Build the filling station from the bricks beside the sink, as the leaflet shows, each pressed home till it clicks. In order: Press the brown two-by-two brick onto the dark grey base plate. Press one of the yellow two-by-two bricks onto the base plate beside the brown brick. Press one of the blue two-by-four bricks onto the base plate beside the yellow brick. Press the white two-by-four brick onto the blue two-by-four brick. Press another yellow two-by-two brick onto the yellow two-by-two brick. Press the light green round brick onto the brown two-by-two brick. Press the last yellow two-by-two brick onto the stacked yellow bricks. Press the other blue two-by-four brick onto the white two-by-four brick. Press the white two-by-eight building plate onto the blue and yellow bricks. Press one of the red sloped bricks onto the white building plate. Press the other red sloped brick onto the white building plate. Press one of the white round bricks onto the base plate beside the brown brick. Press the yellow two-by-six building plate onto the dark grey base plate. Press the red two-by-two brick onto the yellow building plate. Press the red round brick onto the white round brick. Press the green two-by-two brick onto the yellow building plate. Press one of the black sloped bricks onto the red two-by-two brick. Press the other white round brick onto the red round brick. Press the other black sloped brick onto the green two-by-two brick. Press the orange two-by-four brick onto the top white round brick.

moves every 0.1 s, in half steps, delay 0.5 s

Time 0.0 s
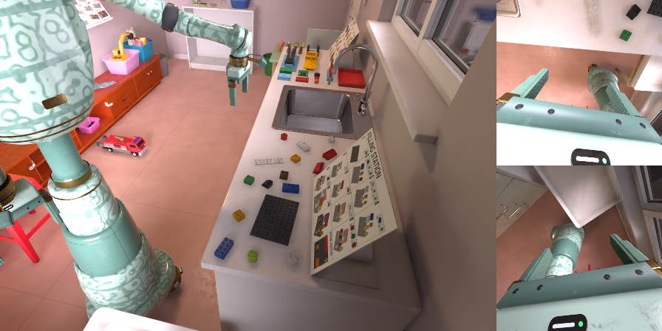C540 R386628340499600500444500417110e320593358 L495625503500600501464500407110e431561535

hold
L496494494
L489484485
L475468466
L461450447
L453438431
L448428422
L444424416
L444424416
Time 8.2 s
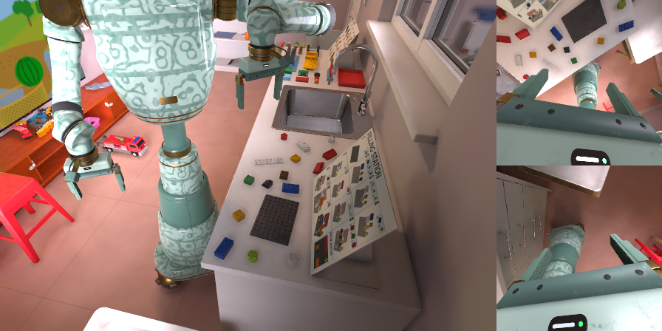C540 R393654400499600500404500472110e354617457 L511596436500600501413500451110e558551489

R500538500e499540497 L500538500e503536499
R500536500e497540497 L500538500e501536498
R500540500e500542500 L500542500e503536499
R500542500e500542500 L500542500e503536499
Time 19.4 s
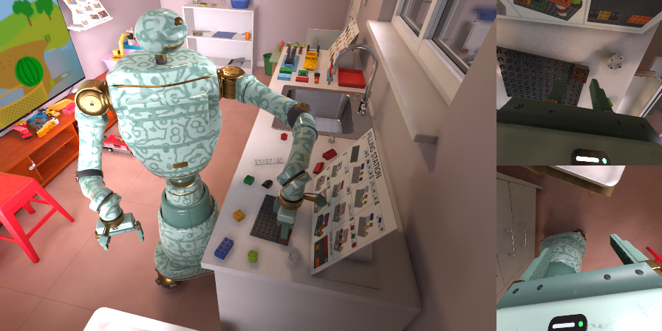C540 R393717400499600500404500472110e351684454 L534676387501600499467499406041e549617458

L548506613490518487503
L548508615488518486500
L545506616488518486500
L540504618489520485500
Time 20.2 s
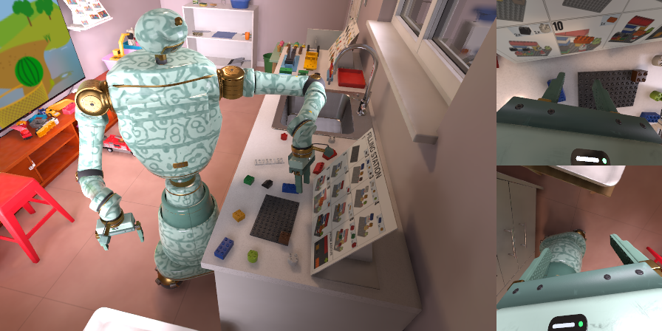C540 R393717400500600500404500472110e351684454 L554671430514597480445490417053e566613510

L566502597490516483500e415490597
L592502571492516484500e444498557
L611500541494514484500e478510521
L623500516494512484500e510516491
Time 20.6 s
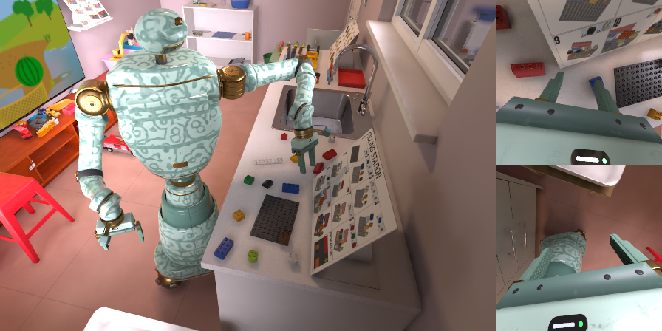C540 R393717400500600500404500472110e351684454 L562672456521592468432491427058e557607544

L627500496493510486500e532520470
L625498487496508490500e544520456
L623500480499504493500e552522443
L617502464500502496500e558518427
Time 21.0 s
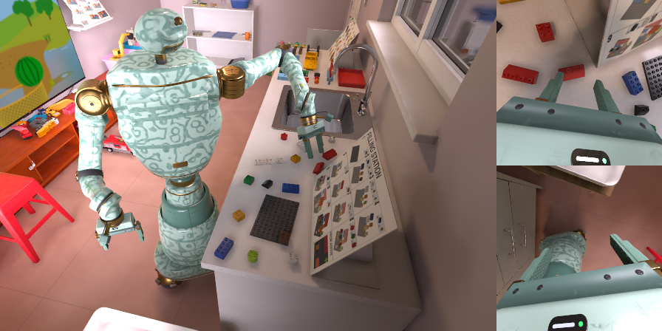C540 R393717400500600500404500472110e351684454 L577672476528586458423494437058e540604565

L607506445e564516409
L581512419
L555512399
L529510397
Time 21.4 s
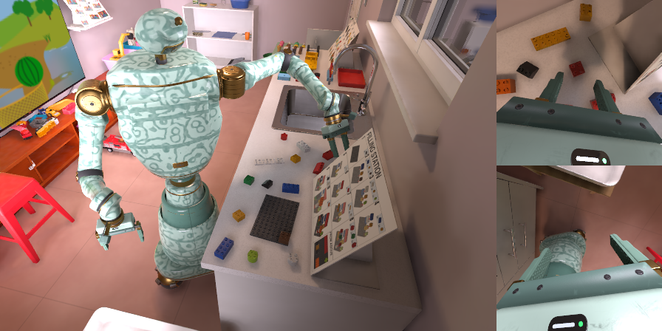C540 R393717400499600500404499472110e351684454 L607673477532581452417499444058e548610557

L513504406
L502496421
L494494435
L493498449
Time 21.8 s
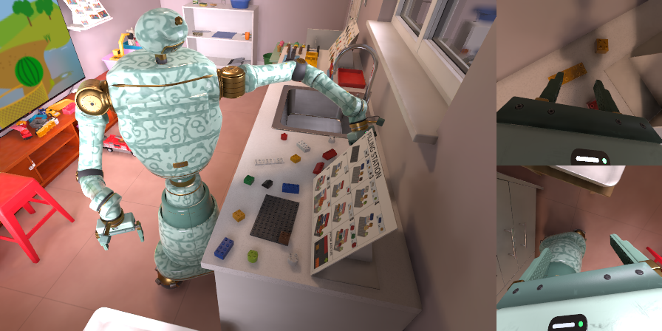C540 R393717400499600500404499472110e351683454 L627674466532581451417500444058e558612541

L494500463
L496502479
hold
hold
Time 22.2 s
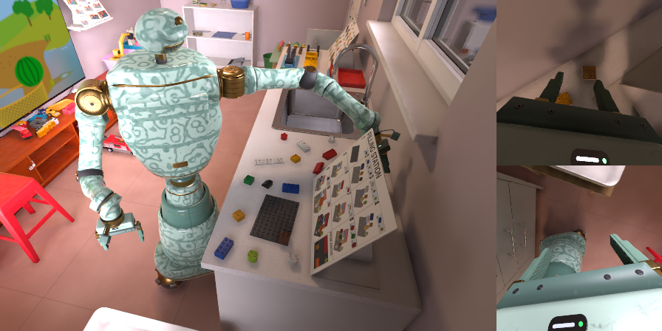C540 R393717400499600500404499472110e351683454 L631676445533581451417500444058e565612521

hold
hold
L498522504500500500490
L498544506
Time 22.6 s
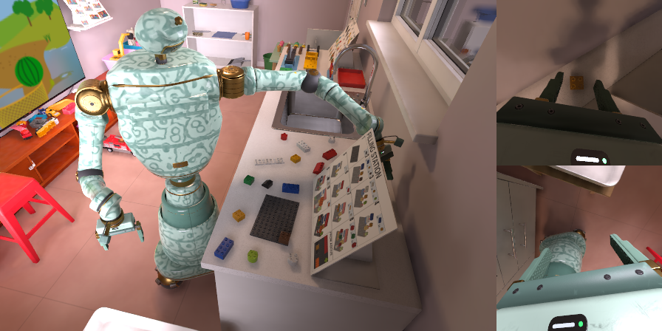C540 R393717400499600500404499472110e351683454 L630676438533581451417500444058e565613517

L498546504
L499538502
L497522501
L497508501
hold
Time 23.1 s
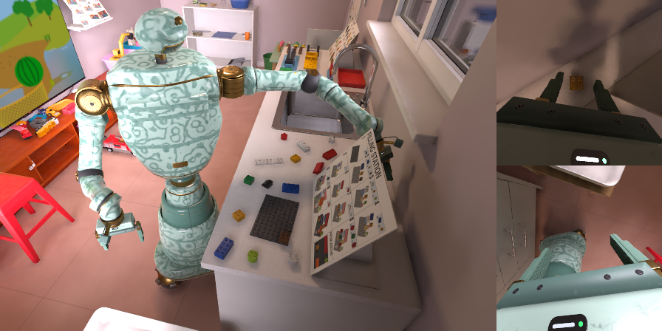C540 R393717400499600500404500472110e351683454 L630678439533581451417500444047e566613517

hold
L500498500500500500460
L500498500500500500460
L500498500500500500460
